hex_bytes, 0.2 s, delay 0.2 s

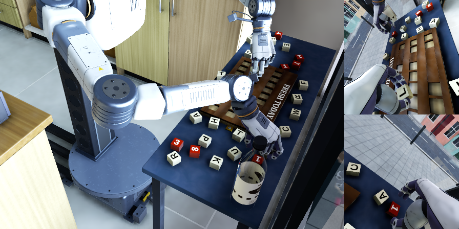R 276 766 658, -1 100 0, 87 1 -50, 51, tips 15 14 124, 24 80 125, 6 80 125, -10 40 66, -22 39 59. L 323 754 1027, 7 99 8, -2 -8 100, 26, tips 15 -25 124, 24 -66 125, 6 -66 125, -10 -43 56, -22 -42 51. Base. Camera 1588, 2 69 72, 100 -3 0

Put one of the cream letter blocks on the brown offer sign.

80080080080080080076080080080080080080080080080080080080080080080082B74181E81F7BF9D1E298008008007FE8127FB8048127FD800800800800800800800800800
